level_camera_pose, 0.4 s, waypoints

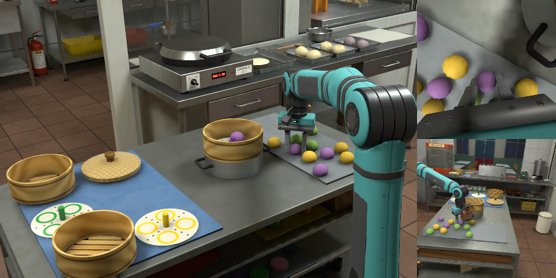R 253 712 1454, 0 100 0, -95 0 30, 39. Base. Camera 736, -2 42 91, 100 4 0
R563678613500600500405500530039 B500500500

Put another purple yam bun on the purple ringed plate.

R558659611500600500405500530038
